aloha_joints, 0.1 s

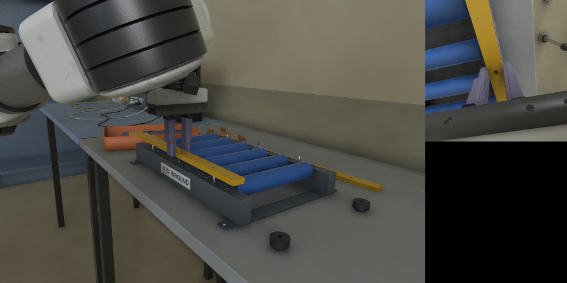R joints 68 102 -73 135 110 -93 -28, 563 12 879, 0 -1 -100, -99 -13 0, 22. Torso joints 505. Base. Camera 342 -560 1043, 45 86 -24, 89 -46 2
[1.180, 1.780, -1.280, 2.348, 1.920, -1.630, -0.497, 0.20, 0.505, 0.000, 0.000, 0.000]

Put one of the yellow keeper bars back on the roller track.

[1.180, 1.774, -1.289, 2.352, 1.910, -1.626, -0.496, 0.10, 0.505, 0.000, 0.000, 0.000]
